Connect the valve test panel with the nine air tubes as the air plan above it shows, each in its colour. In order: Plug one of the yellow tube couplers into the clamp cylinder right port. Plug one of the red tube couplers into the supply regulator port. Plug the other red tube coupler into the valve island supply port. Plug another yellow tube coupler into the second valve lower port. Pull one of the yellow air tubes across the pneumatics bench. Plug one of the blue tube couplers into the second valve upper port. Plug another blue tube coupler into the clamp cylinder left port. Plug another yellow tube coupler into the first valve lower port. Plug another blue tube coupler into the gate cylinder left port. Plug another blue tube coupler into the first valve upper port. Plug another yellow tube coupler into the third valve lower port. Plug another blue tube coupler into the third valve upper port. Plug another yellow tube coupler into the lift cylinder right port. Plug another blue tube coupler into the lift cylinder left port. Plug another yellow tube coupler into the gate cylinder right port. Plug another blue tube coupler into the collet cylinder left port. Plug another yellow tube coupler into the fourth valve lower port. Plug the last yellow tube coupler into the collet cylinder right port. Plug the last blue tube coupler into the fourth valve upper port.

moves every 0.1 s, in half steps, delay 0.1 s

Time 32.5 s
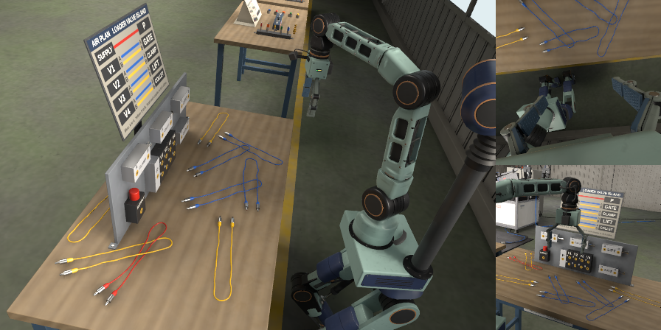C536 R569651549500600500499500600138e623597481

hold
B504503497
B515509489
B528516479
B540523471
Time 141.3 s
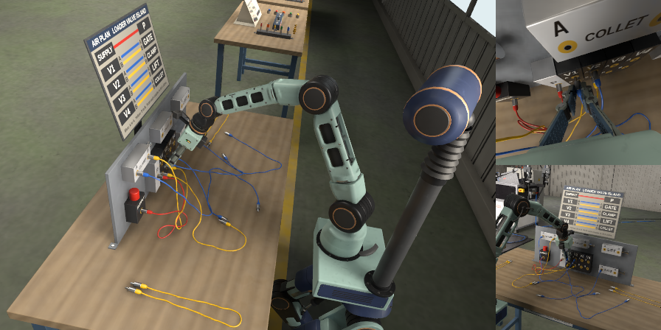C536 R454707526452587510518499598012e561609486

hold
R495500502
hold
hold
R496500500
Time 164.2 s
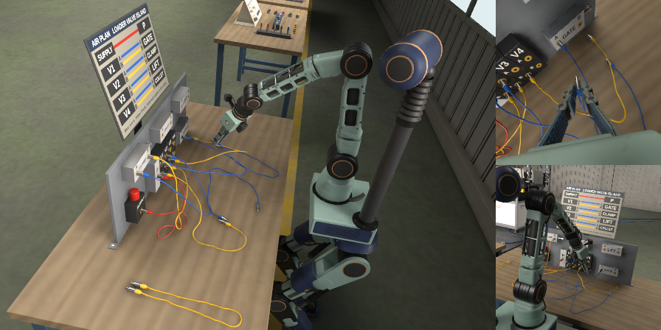C536 R491703563459587529556499583013e593597526

R429486428500452500500
R423514450499456502500
R425532476499468502500
R432536495499480502500
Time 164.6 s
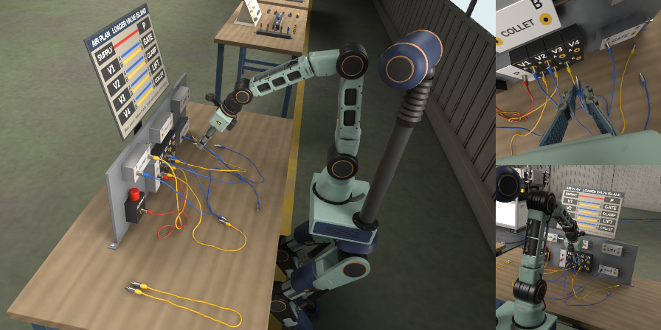C536 R476699547452587513524499597013e587598526

R444532504499490502500
R457526509
R477516506
hold
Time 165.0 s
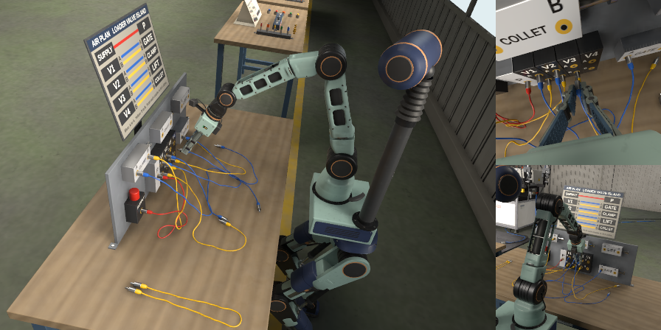C536 R464706547451587508514499599013e574602530

hold
hold
R489500503
R479500505
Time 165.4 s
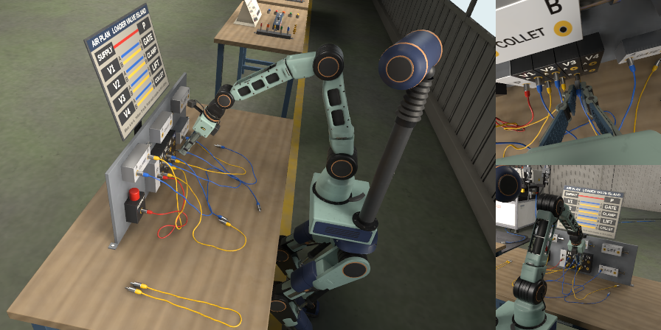C536 R463707547450587508514499599013e573602530

R479502505
R485500503500498500500
R488498501
R490500502
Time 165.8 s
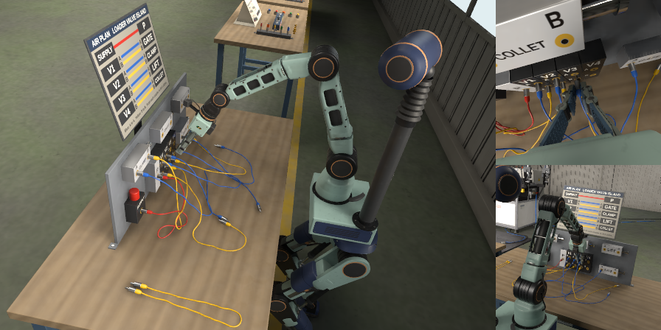C536 R459707548451587507514499599013e570604531

R490500502
R490498502
hold
hold
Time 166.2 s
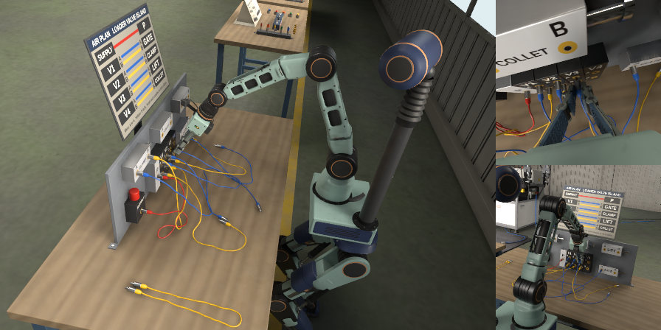C536 R457707548451587507513500599013e568604531

hold
R487498502
R479498505
R475498505
R475496505
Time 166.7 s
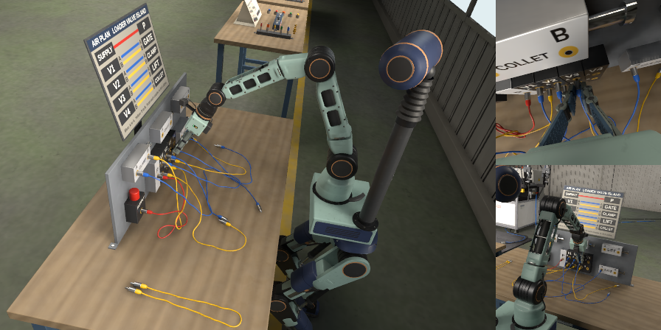C536 R456707548452587507513499599013e567605531

R470496505
R473496504
hold
hold
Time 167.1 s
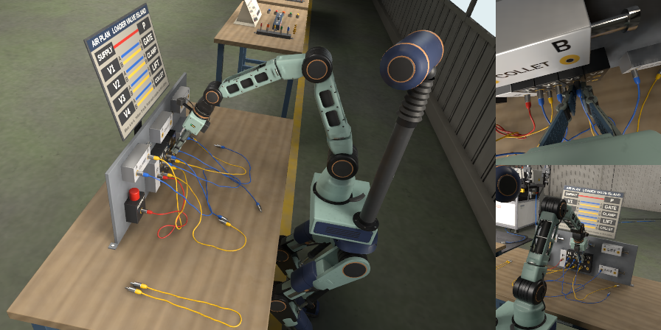C536 R455707549454588507514500599013e565606532

R483498502
R493502501
R500502500
R504502500
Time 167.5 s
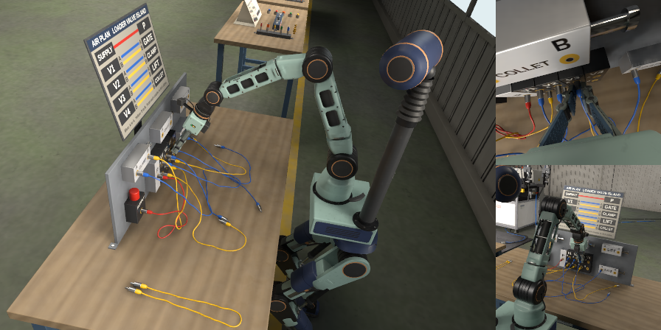C536 R455707549452587507514499599013e566605531

R505502498
hold
hold
R503500499501500498514
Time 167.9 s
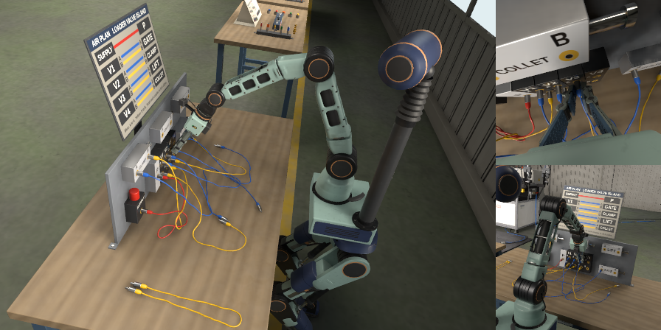C536 R455707549450586507514499599013e567605531

hold
hold
R503500499
hold
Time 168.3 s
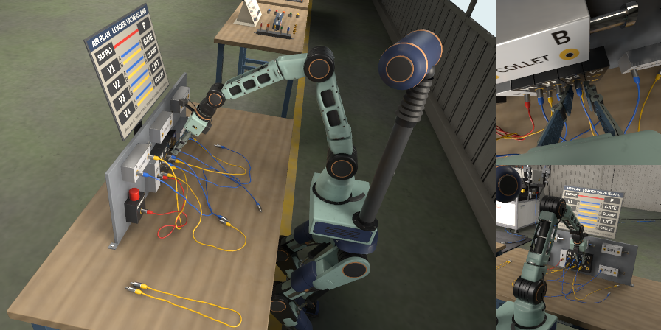C536 R456707549451587508514499599027e567605531

R500500500
R510488498
R531466496
R556444496499504502500
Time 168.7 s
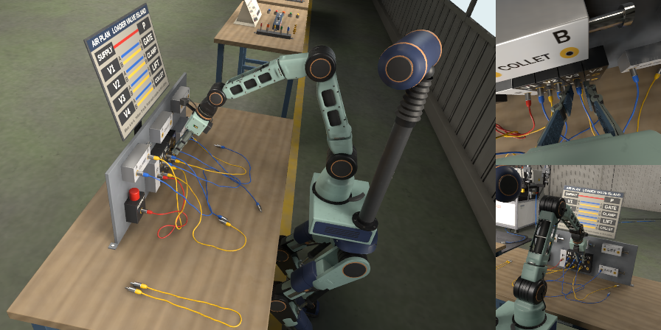C536 R457705548451587508514499599027e568604531

R577434505499510502500
R592442524500516500507
R598464550500524500500
R590490578499530502500
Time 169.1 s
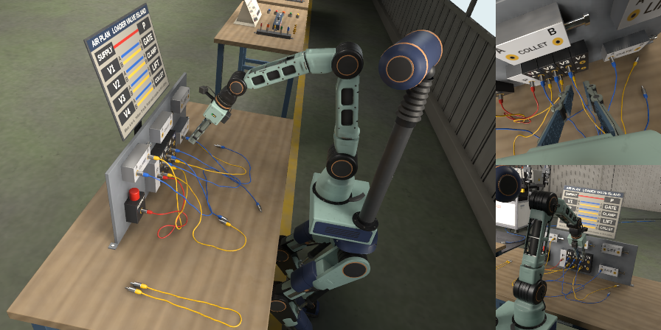C536 R475692552450586512523499597028e586598527

R573512596501532503500
R553530610502532501500
R532540614502532501500
R507544615502532501500
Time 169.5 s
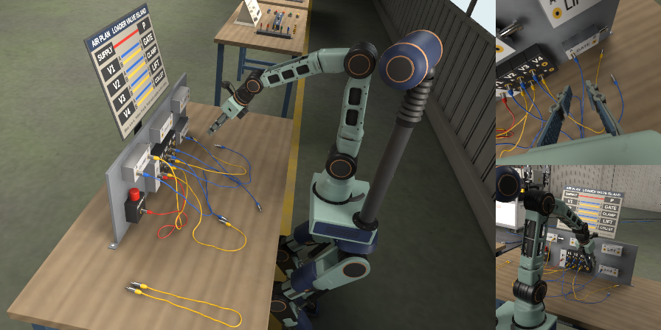C536 R489696573452585524545500589034e596597526

R484542614504532502500
R461540611504532502500
R440540604504532502500
R428548584505532503500
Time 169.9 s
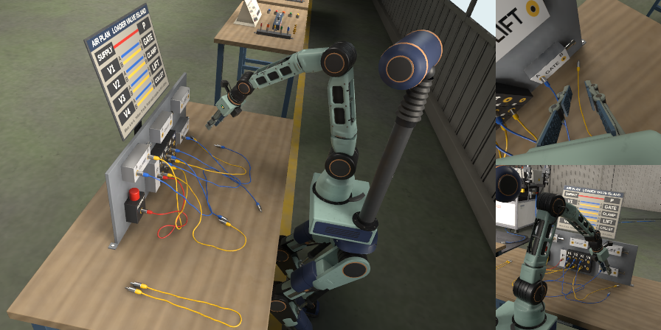C536 R484705597459584535565500576034e581600533

R427562561505530503500
R435570540504524505500
R450570521503514504500
R469550506504506502500
